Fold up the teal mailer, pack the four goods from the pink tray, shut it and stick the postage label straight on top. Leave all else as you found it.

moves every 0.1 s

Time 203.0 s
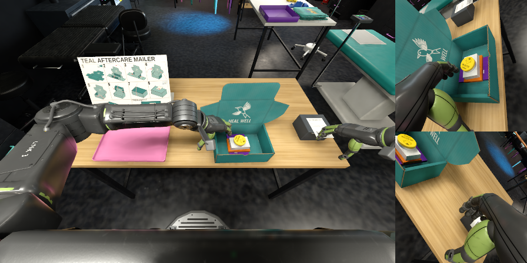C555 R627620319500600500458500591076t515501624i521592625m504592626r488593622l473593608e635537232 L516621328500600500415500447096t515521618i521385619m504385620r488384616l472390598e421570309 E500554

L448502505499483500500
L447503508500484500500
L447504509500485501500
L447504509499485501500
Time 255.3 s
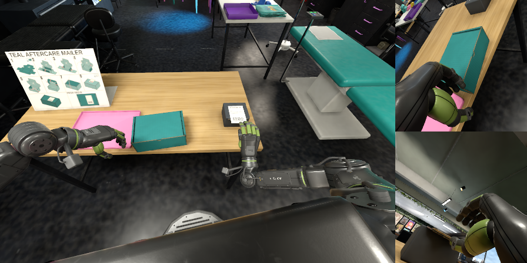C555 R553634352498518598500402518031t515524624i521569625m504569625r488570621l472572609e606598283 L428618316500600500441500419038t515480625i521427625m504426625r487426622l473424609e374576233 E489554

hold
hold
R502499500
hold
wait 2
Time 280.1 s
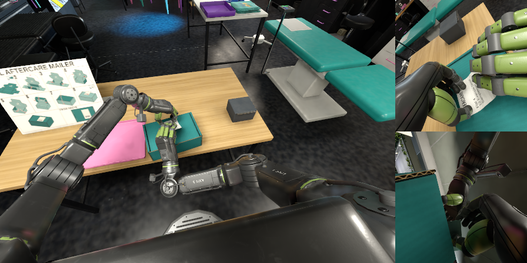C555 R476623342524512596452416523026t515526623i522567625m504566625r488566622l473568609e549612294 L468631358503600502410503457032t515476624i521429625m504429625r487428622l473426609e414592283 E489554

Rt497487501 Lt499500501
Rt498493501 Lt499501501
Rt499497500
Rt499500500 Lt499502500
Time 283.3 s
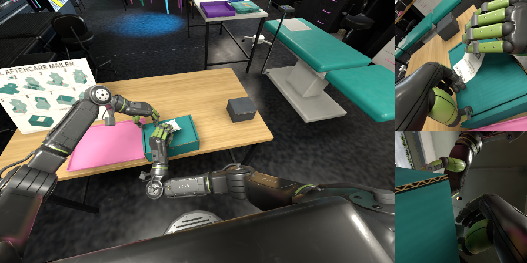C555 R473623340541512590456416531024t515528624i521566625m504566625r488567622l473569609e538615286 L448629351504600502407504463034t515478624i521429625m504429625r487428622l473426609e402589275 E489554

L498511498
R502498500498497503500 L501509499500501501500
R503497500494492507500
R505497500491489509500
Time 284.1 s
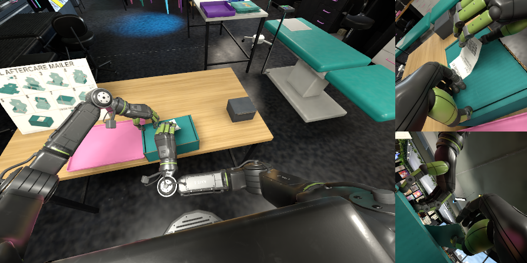C555 R473623340512537592465415539024t515528624i521566625m504566625r488567622l473569609e552615289 L448631351503600502407503464034t515478624i521430625m504429625r487428622l473426609e402590274 E489554

R505497501491487510500 Lt500493499i500504499m500502500
R505497502491487510500 Lt499500500i500499500m500500501
R505498502491488510500e525492509 Lt500501500
R504498501491488510500 Lt500502500m500499500
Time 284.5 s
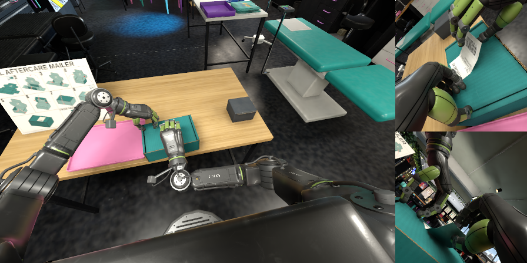C555 R474623341488550586470416545024t515528624i521566625m504566625r488567622l473569609e563613292 L447631351503600502407503464032t515477624i521429625m504430625r487428622l473426609e402590274 E489554

R504498501491487510500
R504498502491487510500
R504498502491488510500 Lt500501501m500498501
R503499501494491508500
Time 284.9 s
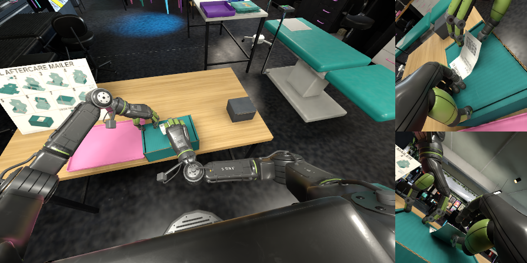C555 R474623341466557575474418551024t515528624i521566625m504566625r488567622l473569609e573610294 L448631351503600502407503464033t515477624i521429625m504429625r487428622l473426609e401590274 E489554

hold
R501499499499499501500
hold
hold
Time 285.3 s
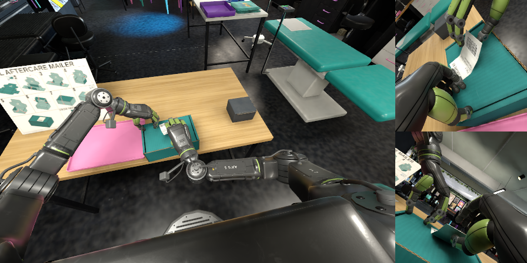C555 R474623341463558573474418552024t515528624i521566625m504566625r488567622l473569609e576609294 L448631351503600502407503464034t515477625i521429625m504428626r487428622l473426609e402590274 E489554

Rt500501500r500498500l500499500
R501501499t500503499i500499500r500496500l500496500
R501502498t500508498i500497499m500499500r500495500l500495500 Lt500501500
R502503497t499504500i500496500m500496500r500495500l500495500 Lm499500500
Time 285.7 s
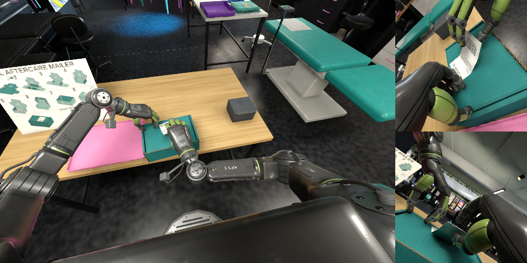C555 R475623341463557573474418551020t516531624i521565625m504566625r488563622l473565609e576609294 L448631351503600502407503464034t515477625i521429625m504428626r487428622l473426609e401590274 E489554

R502503497r500494500l500495500
R502503497t500501501i500497500m500496500r500495500l500495500
R501502497t500503500i500496500m500496500l500496500
Rt500504500i500496500m500496500 Lt500501500
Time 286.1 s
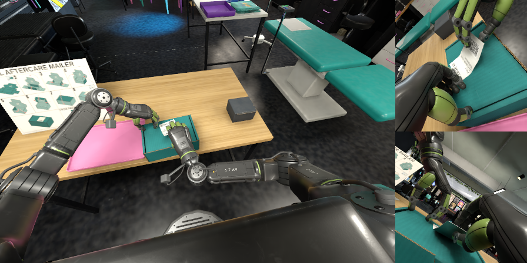C555 R475625340463558573474418551011t515535624i521560625m504560625r488557622l473559609e576609293 L448631351503600502407503464034t515477625i521429625m503429625r487428622l473426609e401590274 E489554

Rt500504500i500496500m500496500 Lm501500500
Rt500504500i500496500m500496500r500495500l500495500
Rt500504500i500496500m500496500
Rt500504500i500496500m500496500r500495500l500495500
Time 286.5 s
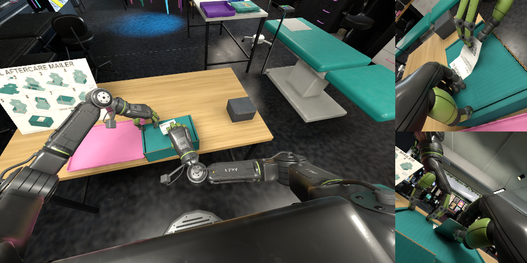C555 R475625340463558573474418551001t515539624i521555625m504555625r488552622l473554609e576610293 L448631351503600502407503464034t515477624i521429625m504429625r487428622l473426609e402590274 E489554

Rt500504500i500495500m500496500
Rt500501500i500498500m501500500
Rt501507497i500497498m500499499r500498499l500499500 Lt499501500
Rt501514494i500495497m500498498
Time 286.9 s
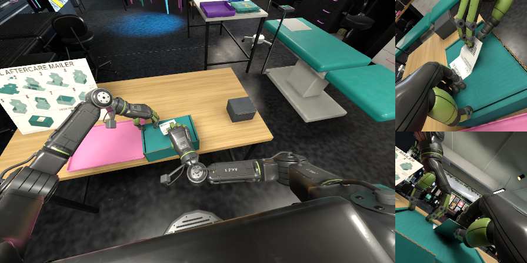C555 R475625340463557573474418551000t515541624i521553625m504554625r488550622l473552610e576609293 L448631351503600502407503464034t515477624i521429625m504429625r487428622l473426609e401590274 E489554

Rt502516493i499492496m500496498
hold
Rt501513495
hold
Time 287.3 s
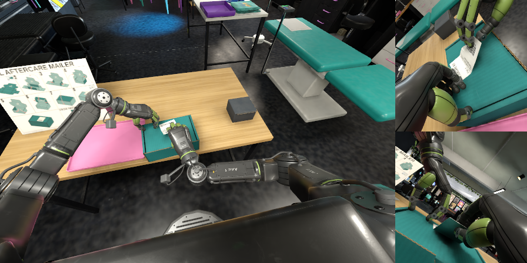C555 R475625340463558573474418551000t515543623i520553625m504554625r488549621l473552610e576609293 L448631351503600502407503464034t515478624i521429625m504429625r487428622l473426609e402590274 E489554

hold
Lm500501500
R501498499
R500494501 L500502499
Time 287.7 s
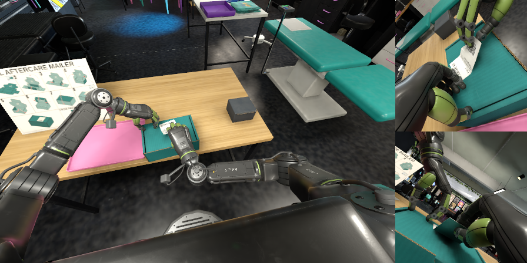C555 R475625340463558573474418551000t515543623i520553625m504554625r488549621l473552610e576609293 L448631351503600502407503464034t515478624i521429625m504429625r487428622l473426609e402590274 E489554

R499490502
R499489503e499495507 Lm499500500
R499489503
R499489503
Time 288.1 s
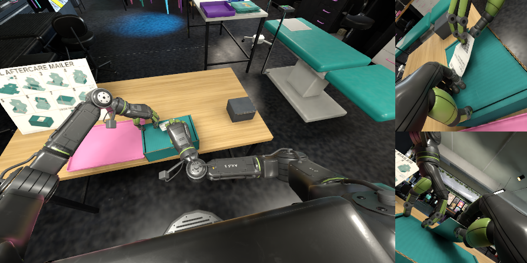C555 R474620342463557573474418551000t515543623i520553625m504554625r488549621l473552610e576608295 L448631352503600502407503464033t515478624i521429625m503429625r487428622l473426609e402590274 E489554

R499489503
R499493502
hold
Lm501499500
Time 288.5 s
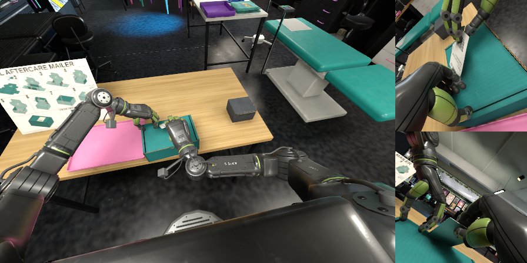C555 R474618343463557573474418551000t515543623i520553625m504554625r488549621l473552610e575607296 L448631352503600502407503464033t515477624i521429625m504429625r487428622l473426609e402590274 E489554

hold
L500501499m501499501
L496495498
R500498499 L492488496
R499494497501503500500 L492480495t500501500
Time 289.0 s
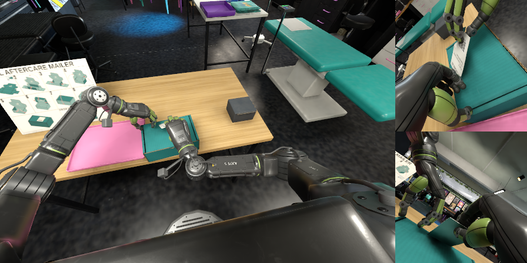C555 R474618342463557573475418551000t515543623i520553625m504554625r488549621l473552610e575607296 L445628350503600502407503464034t514478624i521429625m505428626r487428622l473426609e400590273 E489554

R497491495503506501500 L494476495
R495495493503510501500t501512495m500495498 L496474495t500499500m499501499
R493501492504513502500 L498475496
R495507492505510502500 L499484497
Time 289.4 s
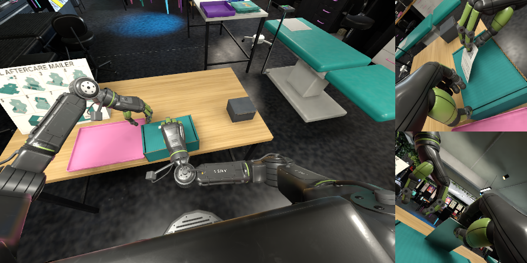C555 R471617340474553581484415550000t515543623i520553625m504554625r488549621l473552610e567612293 L444618349503600502407503464033t515477624i521429625m504429625r487428622l473426609e397586273 E489554

R499511493506505502500e489506494
R502513494506502502500
R503512495506500502500
R503512494506500501500
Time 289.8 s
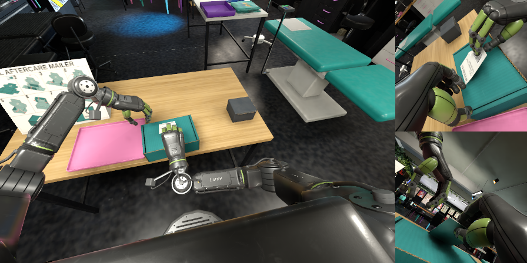C555 R472622338475546585487411544000t515543623i520553625m504554625r488549621l473552610e564614290 L444618349503600502407503464033t515477624i521429625m504429625r487428622l473426609e397586273 E489554

R503511493506500501500 L501498499
R501507495
R501501498
hold
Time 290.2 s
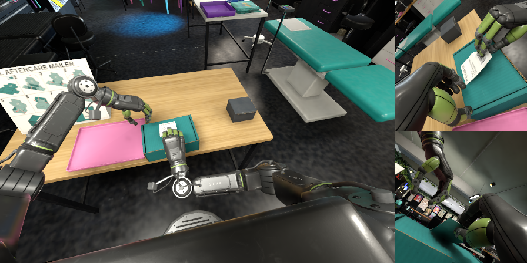C555 R472625337474541588488409539000t515543623i520553625m504554625r488549621l473552610e564615289 L444618349503600502407503464033t515477624i521429625m504429625r487428622l473426609e397586274 E489554

hold
Rt500509497i500494498m501496498 L513499502
Rt500503499i500498499m500499499 L524500505
Rt500499500i500501500m500501500r500501500l500501500 L529500507500500500500
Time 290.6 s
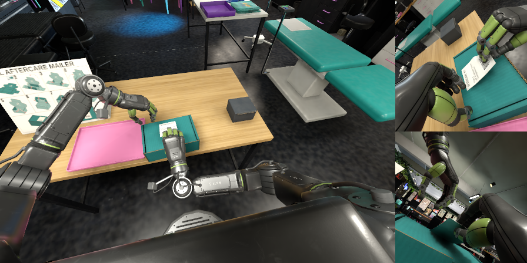C555 R472625337474541588488409539000t515542624i521554625m504554625r488549621l473552610e564615289 L450618351503600501407503464033t515477624i521429625m504429625r487428622l473426609e400586276 E489554

Rt500497500i500503500m500503500r500504500l500504500 L529500507
Rt500495500i500505500m500505500r500506500l500506500 L529500506
Rt500488500i500509500m500509500r500513500l499511500 L528501506
Rt500487500r500512500l500507500 L526503506
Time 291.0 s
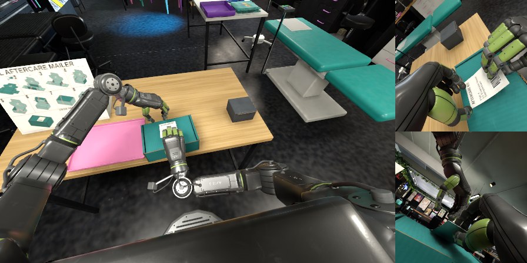C555 R472625337474541588488409539013t515534624i521561625m504561625r488560621l472561610e564615288 L461619354503600501407503464033t515477624i521429625m504429625r487428622l473426609e406587281 E489554

Rt500489501l500507500 L523505505
Rt500493501l500505500 L515510502
Rm500501501 L506514499
L501510498
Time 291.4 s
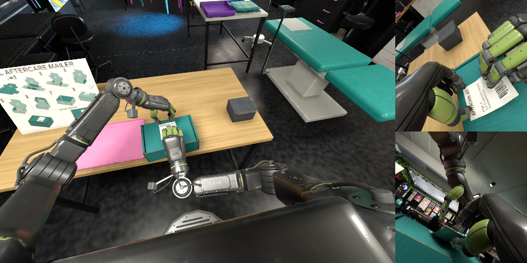C555 R472625337474541588488409539025t515525624i521564625m504564625r488565621l473567610e563615288 L466624355503600501407503464033t515477624i521429625m504429625r487428622l473426609e410589282 E489554

Rt501500500
Rt501501500
Rt501502500
Rt500503500
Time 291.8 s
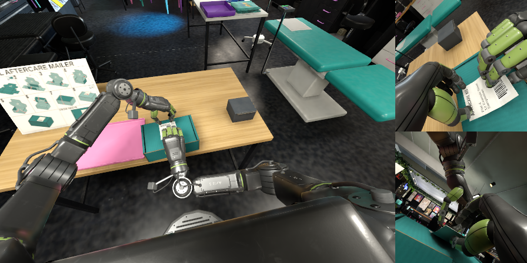C555 R472625337474541588488409539024t516526624i521564625m504565626r488565621l472567610e564615288 L467625355503600502407504464033t515477624i521429625m504429625r487428622l473426609e411589282 E489554

Rt500503500
Rt500503500
hold
Rt499502500
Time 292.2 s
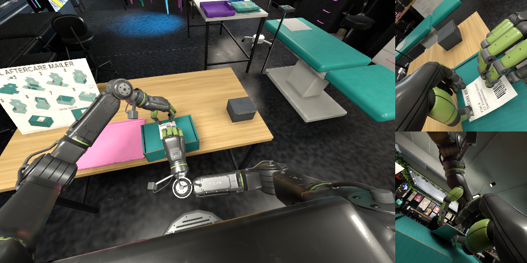C555 R472625337474541588488409539020t516529624i521564625m504565626r488565621l472567610e564615288 L467625355503600502407504464033t515477624i521429625m504429625r487428622l473426609e411589282 E489554

hold
L501500499
L501505499
L501510499
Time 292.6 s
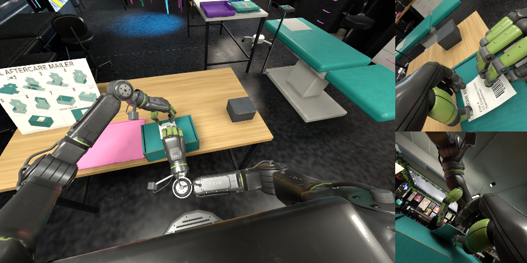C555 R472625337474541588488409539019t515530624i521564625m504565626r488565621l472567610e564615288 L467626355503600501407503464033t515477624i521429625m504429625r487428622l473426609e411590282 E489554

L500511499
L500510500
Rt500499500 L501509500
L502508498
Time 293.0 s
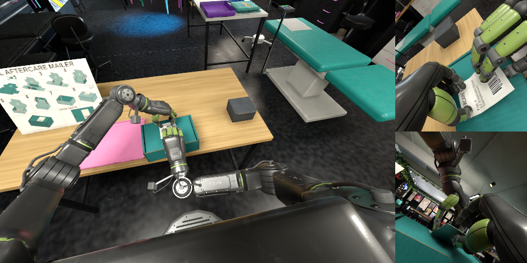C555 R472625337474541588488409539020t515530624i521564625m504565626r488565621l472567610e564615288 L467631355503600502407504464033t515477624i521429625m504429625r487428622l473426609e412592281 E489554

L502504493
L503503489
L504503487t502501500
L503503488t503501500
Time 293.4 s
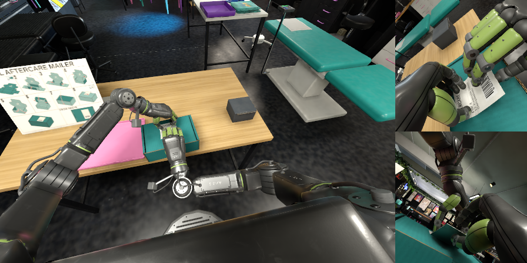C555 R472625337474541588488409539020t515529624i521564625m504565626r488565621l472567610e564615289 L468631352503600502407503464032t512476624i521429625m504429625r487428622l473426609e410593279 E489554

Lt504502500
Lt504502501
Lt504502501
L501502497
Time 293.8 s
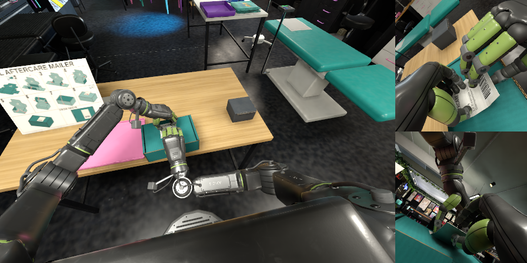C555 R472625337474541588488409539021t515529625i521564625m504565626r488565621l472567610e563615289 L468631351503600502407504464032t514476624i521429625m504429625r487428622l473426609e410593279 E489554

hold
Rt500501499
R501499498 Lt505502501
R502499495 Lt505503501
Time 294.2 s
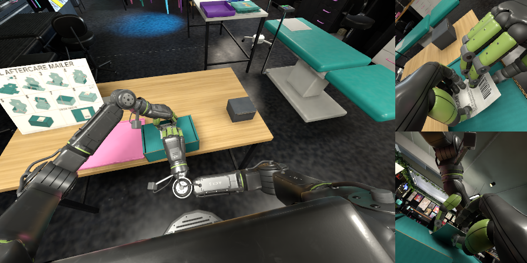C555 R472625336474541588488409539020t515529624i521564625m504565626r488565621l472567610e564615288 L468631351503600502407504464033t515477624i521429625m504429625r487428622l473426609e410593279 E489554

R503499493
R502499494
hold
Lt499502500
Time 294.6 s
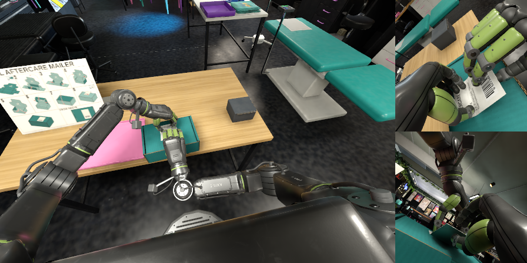C555 R473625335474541588488409539020t515529624i521564625m504565626r488565621l472567610e564616288 L468631351503600502407503464034t518478625i521429625m504429625r487428622l473426609e410593279 E489554

Rt499501501
Lt498502500
hold
Lt497502500
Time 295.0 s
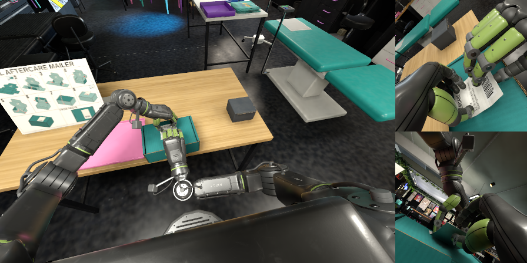C555 R473625335474541588488409539019t515530625i521564625m504565626r488565621l472567610e564616288 L468631351503600502407503464034t518478624i521429625m504429625r487428622l473426609e410593279 E489554

Rt500499500 Lt496501501
L499504501
L498505502
R500499501493500499500 L498506501t495501500
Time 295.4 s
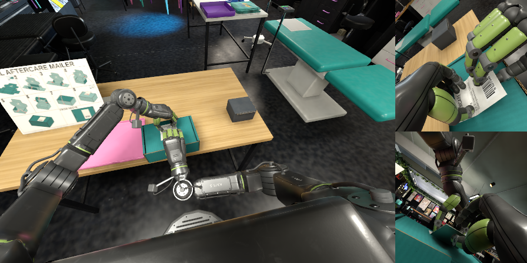C554 R473625335475542587488409540021t515529625i521564625m504565626r488565621l472567610e564616288 L468631351503600501407503464033t518477625i521429625m504429625r487428622l473426609e410593280 E489554

R500499502486500496500t500500499 Lt494501500
R500500502482500495500e503497503 Lt493501500
R500500502481500495500
R500500502482500494500 Lt492501499
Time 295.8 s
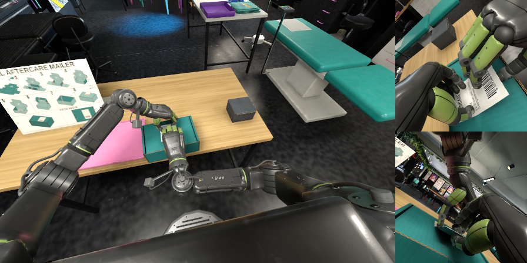C554 R473626336478565573482424562021t515529624i521564625m504565626r488565621l472567610e565615289 L468631351503600501407503464033t518477625i521429625m504429625r487428622l473426609e410593280 E489554

R500500502482500494500t499501500
R499500502482500495500e494496508 Lt491501499
R499500502482500495500
R500501502482500494500
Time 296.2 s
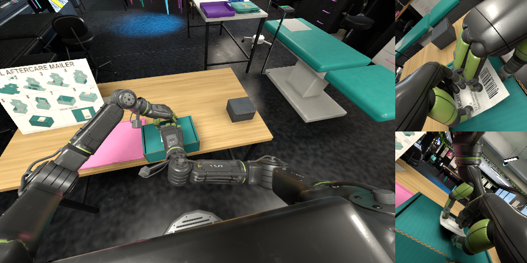C554 R472627336485584553476445580019t515530624i521564625m504565626r488565621l472567610e562614292 L468631351503600501407503464033t516477624i521429625m504429625r487428622l473426609e410593280 E489554

R500501502482500495500 Lt492501500
R500500501488500497500
Rt500499501
hold
